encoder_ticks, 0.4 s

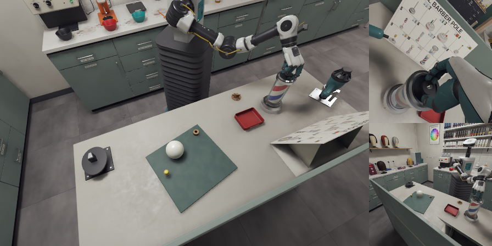R joints 58 -10 72 -31 -99 32, 641 -214 247, -1 0 -100, 79 -62 -1, 30, tips 13 24 124, 23 69 125, 6 68 125, -10 42 56, -22 42 51. Torso joints 370. Base. Camera 503 -1049 841, -28 50 -82, 90 44 -4
2710,1935,2865,1697,922,2410,30,13,24,124,23,69,125,6,68,125,-10,42,56,-22,42,51,370,0,0,2048

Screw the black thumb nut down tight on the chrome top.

2696,2063,2976,2157,901,1943,33,14,23,124,23,70,125,6,70,125,-10,41,63,-21,40,58,370,0,0,2048
